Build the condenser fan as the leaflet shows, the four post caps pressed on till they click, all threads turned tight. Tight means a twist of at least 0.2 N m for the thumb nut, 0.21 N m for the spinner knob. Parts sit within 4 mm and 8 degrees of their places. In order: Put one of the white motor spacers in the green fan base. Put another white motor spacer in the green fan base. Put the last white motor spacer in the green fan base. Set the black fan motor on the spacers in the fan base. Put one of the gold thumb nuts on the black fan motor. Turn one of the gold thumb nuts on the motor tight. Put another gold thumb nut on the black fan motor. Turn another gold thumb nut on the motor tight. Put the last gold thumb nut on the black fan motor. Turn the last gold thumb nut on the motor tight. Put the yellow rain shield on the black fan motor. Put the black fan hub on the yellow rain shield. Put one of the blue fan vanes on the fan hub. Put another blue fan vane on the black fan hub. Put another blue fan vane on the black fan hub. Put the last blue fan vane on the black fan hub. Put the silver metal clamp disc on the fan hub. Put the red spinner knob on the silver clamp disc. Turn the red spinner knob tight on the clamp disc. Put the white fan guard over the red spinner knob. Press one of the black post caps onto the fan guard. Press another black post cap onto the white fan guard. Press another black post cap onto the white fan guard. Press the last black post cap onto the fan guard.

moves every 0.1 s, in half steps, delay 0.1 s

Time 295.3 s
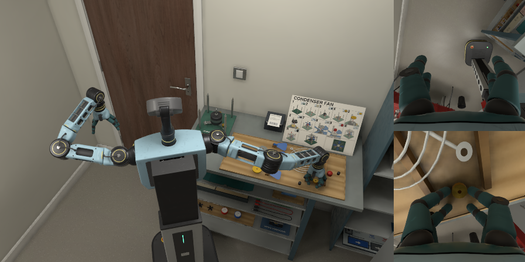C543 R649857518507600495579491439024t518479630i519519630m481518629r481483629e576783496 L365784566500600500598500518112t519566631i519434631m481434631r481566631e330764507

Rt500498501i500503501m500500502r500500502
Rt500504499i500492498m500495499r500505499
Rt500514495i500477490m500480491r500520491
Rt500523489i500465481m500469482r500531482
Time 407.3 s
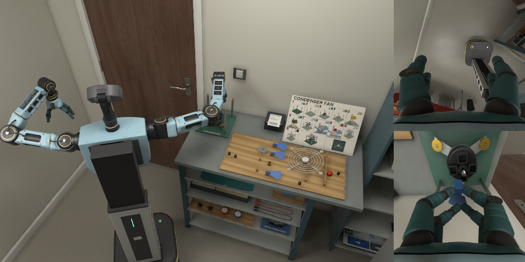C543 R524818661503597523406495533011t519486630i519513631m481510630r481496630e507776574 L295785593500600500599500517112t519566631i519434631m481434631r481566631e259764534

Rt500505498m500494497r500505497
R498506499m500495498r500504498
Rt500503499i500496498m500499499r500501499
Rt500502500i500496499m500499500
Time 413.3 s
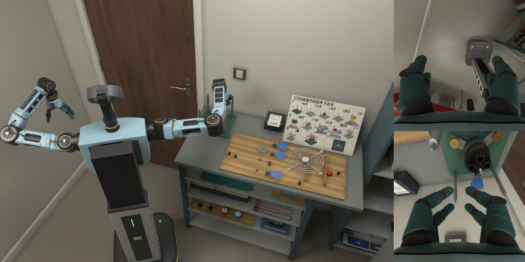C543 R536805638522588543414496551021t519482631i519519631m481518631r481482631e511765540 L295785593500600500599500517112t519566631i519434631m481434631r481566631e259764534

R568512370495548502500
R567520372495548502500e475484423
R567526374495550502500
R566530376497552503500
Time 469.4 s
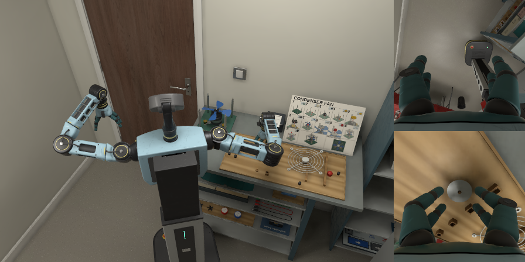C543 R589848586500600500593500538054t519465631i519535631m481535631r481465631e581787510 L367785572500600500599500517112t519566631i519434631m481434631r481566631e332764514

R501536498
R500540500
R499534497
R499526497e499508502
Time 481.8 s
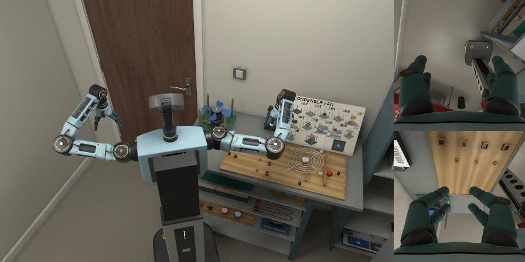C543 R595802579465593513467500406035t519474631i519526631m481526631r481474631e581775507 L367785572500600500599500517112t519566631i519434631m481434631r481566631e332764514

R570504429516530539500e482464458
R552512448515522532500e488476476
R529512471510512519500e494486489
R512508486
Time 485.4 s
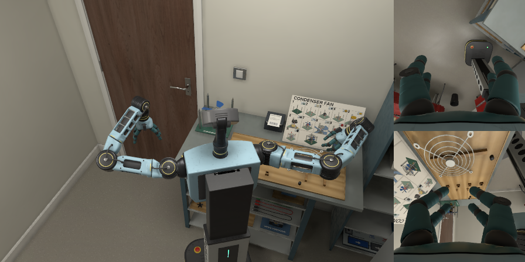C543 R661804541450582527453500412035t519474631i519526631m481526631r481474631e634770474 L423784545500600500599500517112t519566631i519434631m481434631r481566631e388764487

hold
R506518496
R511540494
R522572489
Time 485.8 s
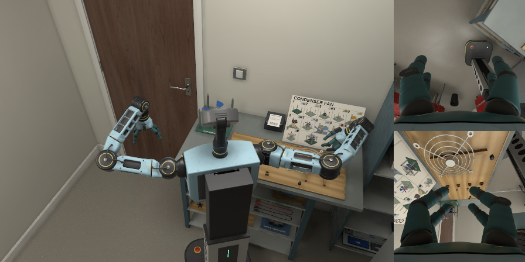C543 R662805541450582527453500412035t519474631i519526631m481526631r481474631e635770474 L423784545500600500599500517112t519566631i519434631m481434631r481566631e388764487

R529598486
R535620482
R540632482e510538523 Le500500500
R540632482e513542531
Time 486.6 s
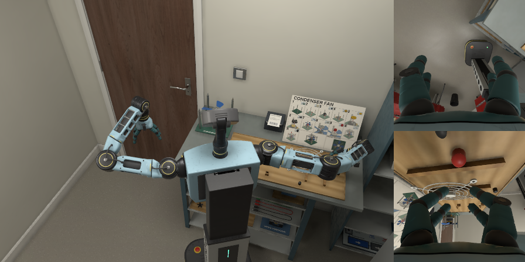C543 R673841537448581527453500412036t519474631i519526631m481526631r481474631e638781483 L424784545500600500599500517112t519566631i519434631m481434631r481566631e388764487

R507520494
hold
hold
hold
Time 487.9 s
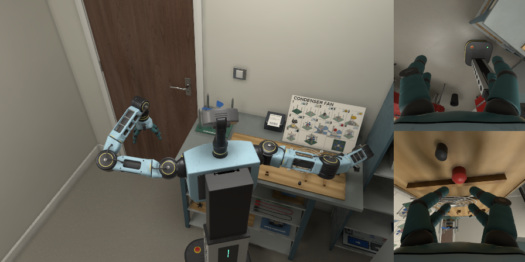C543 R674847536449582527453500412036t519474631i519526631m481526631r481474631e638782484 L423784545500600500599500517112t519566631i519434631m481434631r481566631e388764487

R498540499
R501534498
R501524498
R498514499
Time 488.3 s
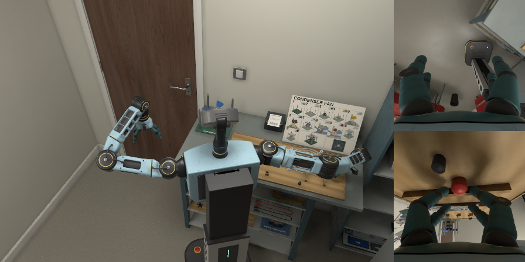C543 R674853536449582527453500412036t519474631i519526631m481526631r481474631e638784486 L423784545500600500599500517112t519566631i519434631m481434631r481566631e388764487

R498506499
hold
Rt500506500i500494500m500494500r500506500
Rt500512500i500488500m500487500r500512500
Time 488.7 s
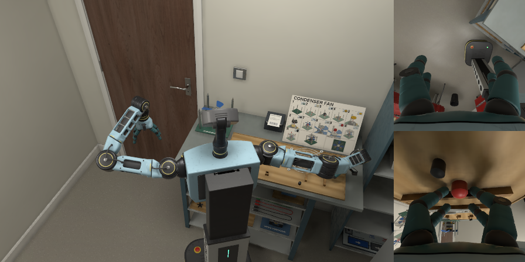C543 R674854536449582527453500412034t519475631i519525631m481525631r481475631e638784486 L423784545500600500599500517112t519566631i519434631m481434631r481566631e388764487

Rt500512500i500488500m500488500r500512500
Rt500505499i500492498m500492498r500508498
Rt500511495i500481492m500485493r500516493
Rt500518490i500470484m500476486r500524486
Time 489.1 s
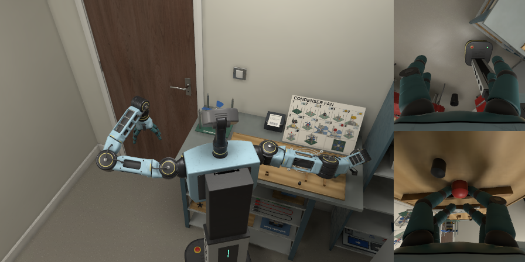C543 R674854536450582527453500412023t519481632i519520632m481512630r481488630e638784486 L423784545500600500599500517112t519566631i519434631m481434631r481566631e388764487

Rt500519490i500470484m500478487r500522487
R499494497t500523490i500467483m500481489r500518489
R499488497m500482490r500517490
R499478497t500522491
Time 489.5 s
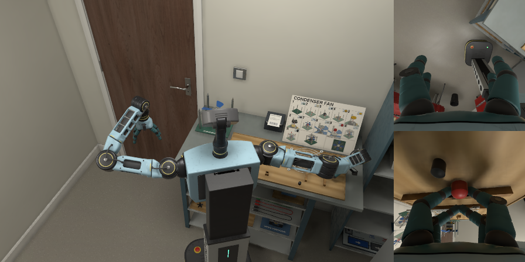C543 R674854536450582527453500412021t519482630i519519631m481505626r481495626e638784486 L423784545500600500599500517112t519566631i519434631m481434631r481566631e388764487

R498468499
R498458499
R498452499
R498454499e498492488
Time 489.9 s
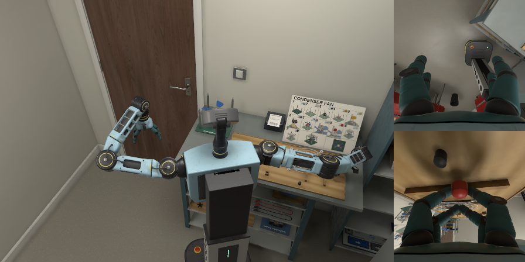C543 R674848536450582527453500412021t519482630i519519631m481505627r481495626e638781484 L423784545500600500599500517112t519566631i519434631m481434631r481566631e388764487

R499462497
hold
hold
R498496499
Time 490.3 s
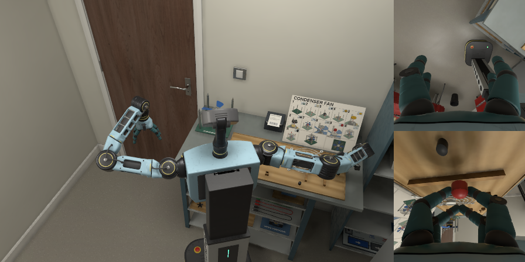C543 R674843536450582527453500412021t519482630i519519631m481505627r481495626e638781483 L423784545500600500599500517112t519566631i519434631m481434631r481566631e388764487

hold
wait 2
R482492512500498500500
R465484529
R438474552499496502500
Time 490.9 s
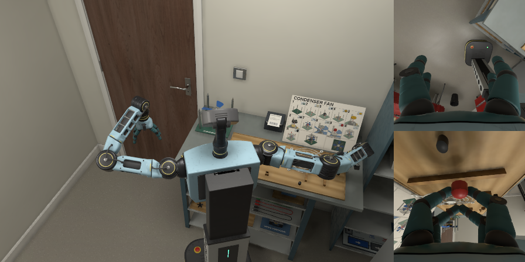C543 R672842538449582526454500411021t519482630i519519631m481505627r481495626e638780482 L424784545500600500599500517112t519566631i519434631m481434631r481566631e388764487

R417466572
R397458588499496502500
R387454597499494502500e500492500
R384452599501492503500
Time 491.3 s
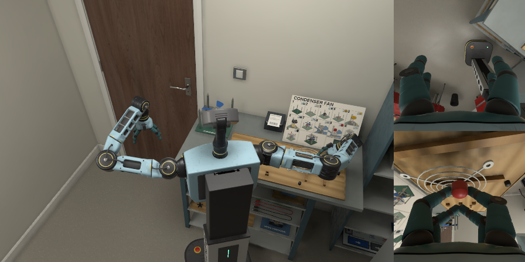C543 R657836551449582524456499410021t519482630i519519631m481505627r481495626e637778480 L423784545500600500599500517112t519566631i519434631m481434631r481566631e388764487

R383452601501492503500
R383452601501492503500
R383452601501492503500
R383452601500492504500e514500562
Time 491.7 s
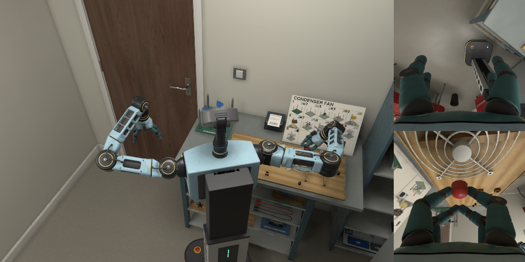C543 R638829568447582522460499408021t519482630i519519631m481505627r481495626e639776486 L423784545500600500599500517112t519566631i519434631m481434631r481566631e388764487

R383452601500492504500
R383452601500492504500t500521492i500466482
R384452599501492503500
R384452599501492503500
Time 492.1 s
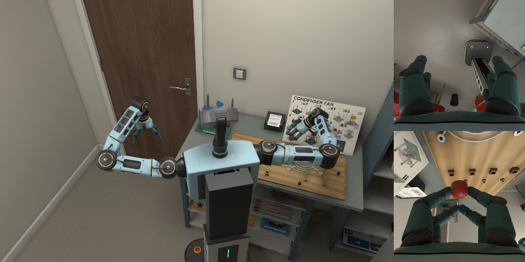C543 R619821585445581518465497406021t519482630i519519631m481505627r481495626e641776499 L423785545500600500599500517112t519566631i519434631m481434631r481566631e388764487

R383452601501492503500
R383452601501492503500
R383452601501492503500
R383452601501492503500
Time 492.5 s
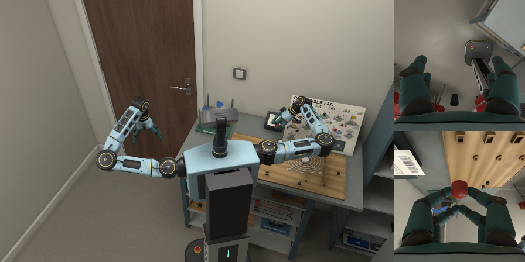C543 R600814602443581515469497405021t519482631i519519631m481505627r481495626e639775517 L423785545500600500599500517112t519566631i519434631m481434631r481566631e388764487

R383452601501494503500
R385452598501494503500e447484619
R391454592e439480611
R409462575502496501500
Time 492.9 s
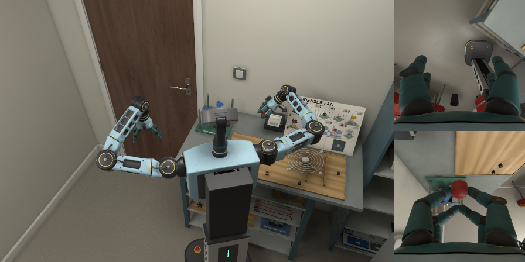C543 R582806618442580512474496404021t519482631i519519631m481505627r481495626e631772537 L423784545500600500599500517112t519566631i519434631m481434631r481566631e388764487

R432472556
R458482535
R481490516
hold
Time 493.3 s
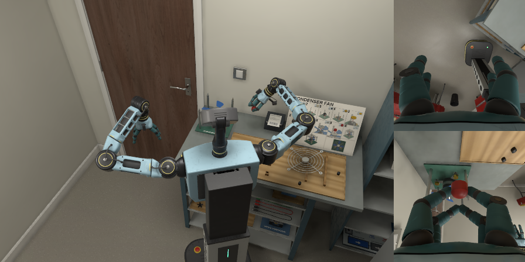C543 R572803626442580512475496403021t519482631i519519631m481505627r481495626e625771546 L423785545500600500599500517112t519566631i519434631m481434631r481566631e388764487

hold
hold
hold
B502503500
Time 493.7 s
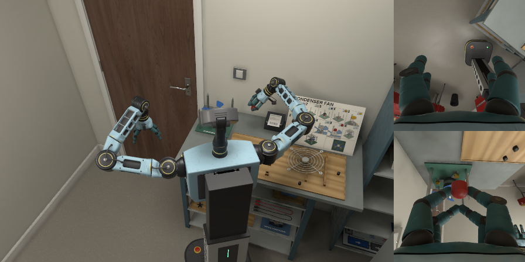C543 R572803626441580513474496403021t519482631i519519631m481505627r481495626e625771546 L423785545500600500599500517112t519566631i519434631m481434631r481566631e388764487

B506510500
B512522500
B518533500
B524542500
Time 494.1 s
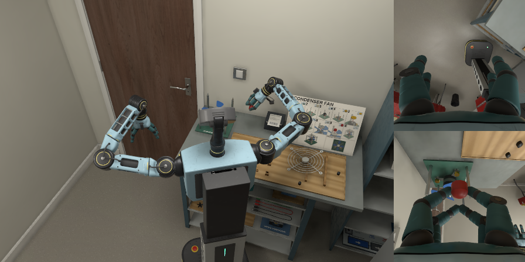C543 R565803629441580513474496403021t519482631i519519631m481505627r481495626e616771550 L416784548499600500599501517112t519566631i519434631m481434631r481566631e379764490

B528549500
B531554499
B532556499
B531555500
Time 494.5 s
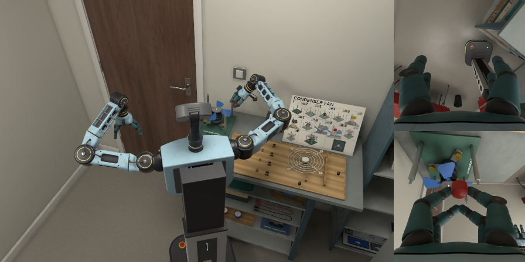C543 R540803638441580513474496403021t519482631i519519631m481505627r481495626e592771558 L390785557500600500599500517112t519566631i519434631m481434631r481566631e355764499

B529551500
B526545500
B521537500
B515527500
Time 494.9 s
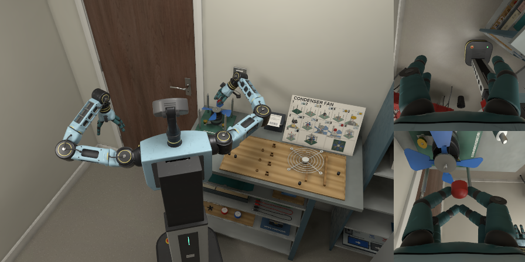C543 R518803646442580513474496403021t519482631i519519631m481505627r481495626e571771565 L368785565500600500599500517112t519566631i519434631m481434631r481566631e334764506

B508515500
hold
hold
hold
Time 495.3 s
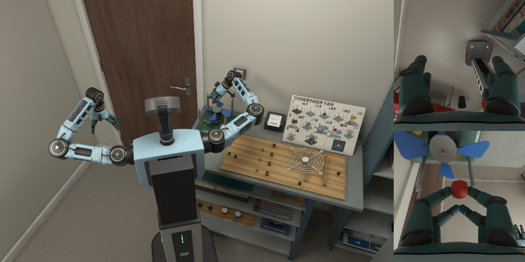C543 R515803647441580513474497403021t519482631i519519631m481505627r481495626e567771566 L365784566500600500599500517112t519566631i519434631m481434631r481566631e330764508

hold
hold
hold
hold
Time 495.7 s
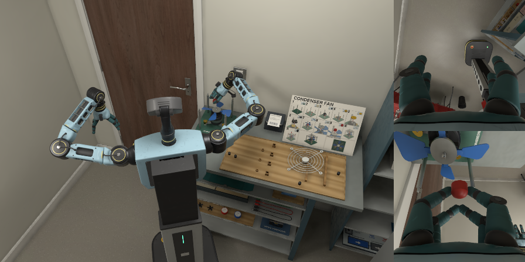C543 R514803647442580513474496403021t519482631i519519631m481505627r481495626e567771567 L365785566500600500599500517112t519566631i519434631m481434631r481566631e330764508

hold
hold
hold
hold
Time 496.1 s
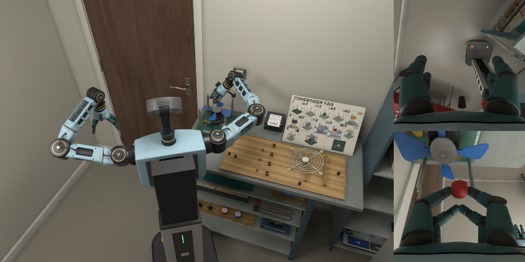C543 R515803647441580513474496403021t519482631i519519631m481505627r481495626e567771567 L365784566500600500599500517112t519566631i519434631m481434631r481566631e330764508

R500512504
R505526513
R510546523
R511560532
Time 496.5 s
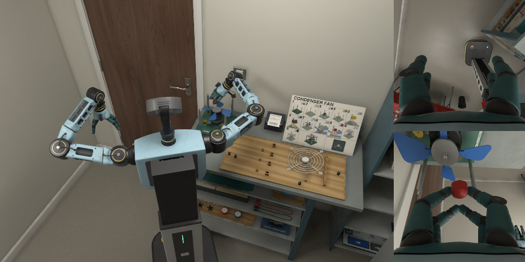C543 R515806649441580512474496403021t519482631i519519631m481505627r481495626e566772568 L365785566500600500599500517112t519566631i519434631m481434631r481566631e330764508

R511560532
R508550527
R505530515
R502514505
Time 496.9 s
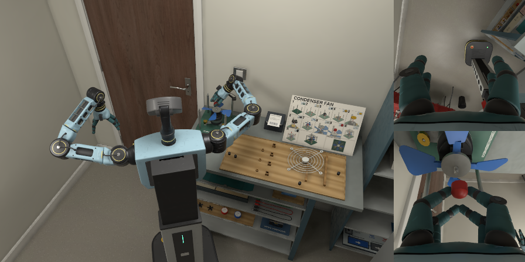C543 R517815654441580512475496403021t519482631i519519631m481505627r481495626e563774572 L365785566500600500599500517112t519566631i519434631m481434631r481566631e330764508

hold
hold
hold
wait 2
Ri501466481
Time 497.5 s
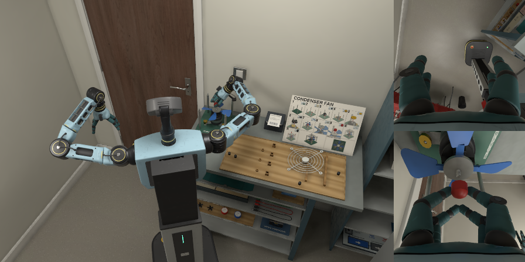C543 R517816654441580513474496403021t519482631i519519631m481505627r481495626e563774572 L365785566500600500599500517112t519566631i519434631m481434631r481566631e330764508

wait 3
R501506498503502499500
R502514496503502497500
R502520496
R502520496503502499500
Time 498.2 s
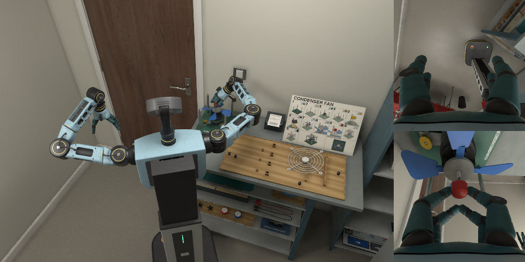C543 R517818654442581514473498404021t519482631i519519631m481505627r481495626e564775571 L365785566500600500599500517112t519566631i519434631m481434631r481566631e330764508

R501518498
R501516498
R501514498
R502514496
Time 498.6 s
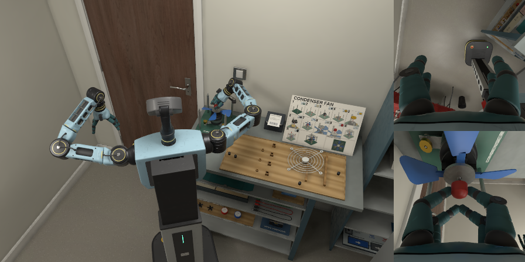C543 R517820654442580515473499404021t519482631i519519631m481505627r481495626e564776571 L365785566500600500599500517112t519566631i519434631m481434631r481566631e330764508

hold
hold
hold
R503502499
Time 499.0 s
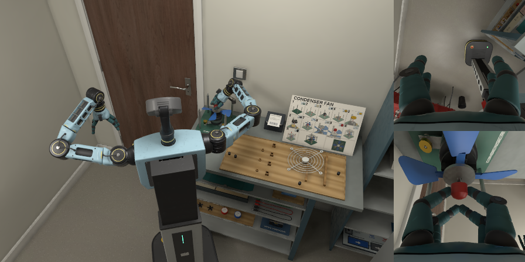C543 R517821654443580515473499404021t519481631i519519631m481505627r481495626e564776571 L365785566500600500599500517112t519566631i519434631m481434631r481566631e330764508

R503492497
R503478499
R501466498
R499468497
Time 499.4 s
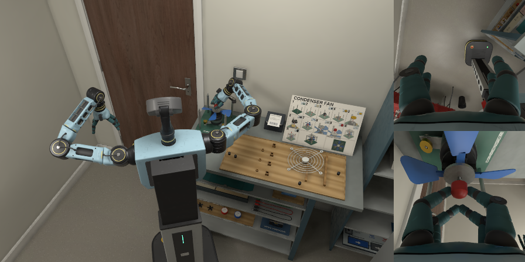C543 R517818654443581515473498404021t519481631i519519631m481505627r481495626e564775571 L365785566500600500599500517112t519566631i519434631m481434631r481566631e330764508

R500478496
R500490496
hold
hold
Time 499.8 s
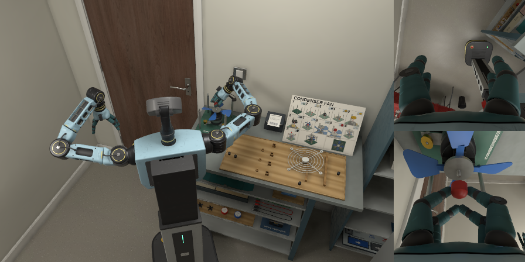C543 R517816654443580515473499404021t519481631i519519631m481505627r481495626e564775571 L365784566500600500599500517112t519566631i519434631m481434631r481566631e330764508

hold
hold
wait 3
R499508497502500501500
R499516497
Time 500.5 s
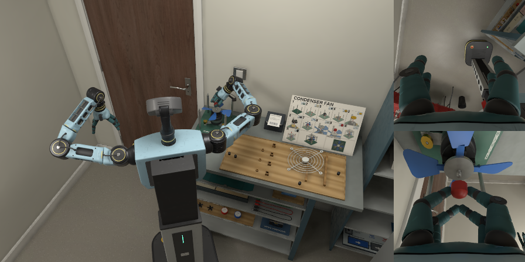C543 R517816654442580515473499404021t519481631i519519631m481505627r481495626e564775571 L365785566500600500599500517112t519566631i519434631m481434631r481566631e330764508

R499522497504500502500
R499520497
R499518497
R500516496
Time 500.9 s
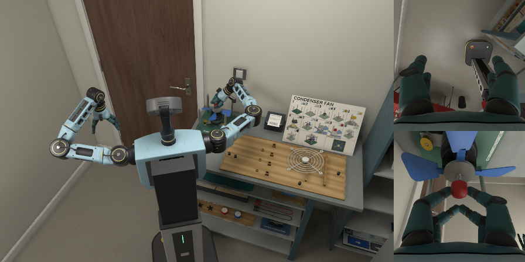C543 R517819654442580516473500404021t519481631i519519631m481505627r481495626e565776570 L365785566500600500599500517112t519566631i519434631m481434631r481566631e330764508

R499514497
R501514498
hold
hold
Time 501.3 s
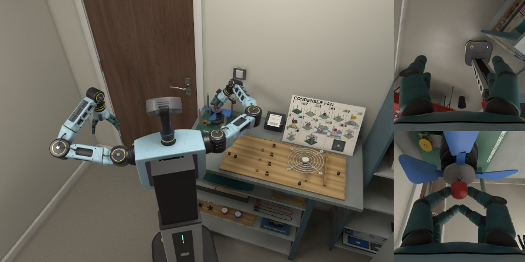C543 R516820654442580517473500404021t519481631i519518631m481505627r481495626e564776570 L365785566500600500599500517112t519566631i519434631m481434631r481566631e330764508

R503510499498500499500
hold
hold
R503510497
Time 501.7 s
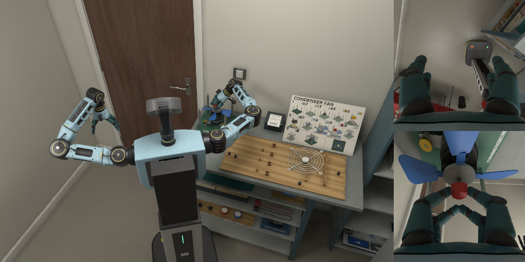C543 R516821654442580516473500404021t519481631i519518631m481505627r481495626e564776570 L365785566500600500599500517112t519566631i519434631m481434631r481566631e330764508

R503506497
R503498497
R503486497
R501472498
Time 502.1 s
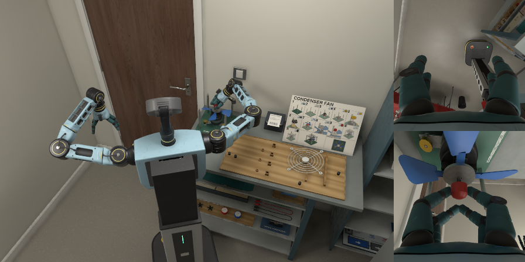C543 R517820654443580516473500404021t519481631i519518631m481505627r481495626e564776570 L365785566500600500599500517112t519566631i519434631m481434631r481566631e330764508

R501466498
hold
R500486496
R499494497
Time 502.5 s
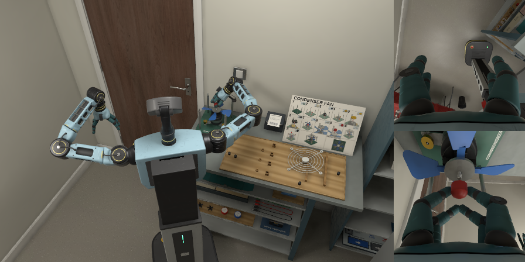C543 R517816654442580516473500404021t519481631i519518631m481505627r481495626e565775570 L365784566500600500599500517112t519566631i519434631m481434631r481566631e330764508

hold
hold
hold
hold
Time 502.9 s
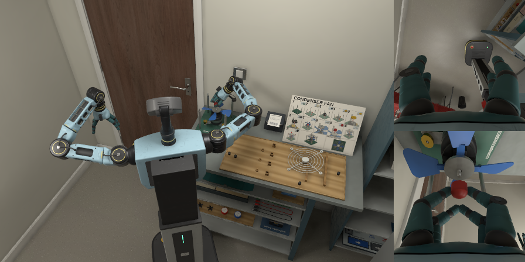C543 R517816654442580516473500404021t519481631i519518631m481505627r481495626e564775570 L365785566500600500599500517112t519566631i519434631m481434631r481566631e330764508

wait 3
R502502496
R504506495
R504510495
R502512496
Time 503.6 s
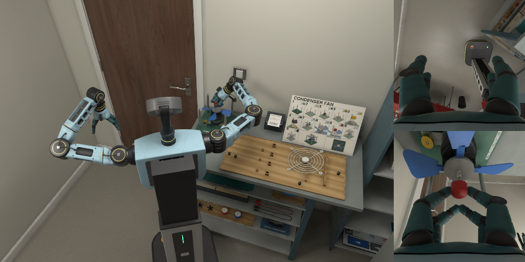C543 R517817654442580516473500404021t519481631i519518631m481505627r481495626e565775570 L365785566500600500599500517112t519566631i519434631m481434631r481566631e330764508

R501514498
R501518498
R501518498
R500516496
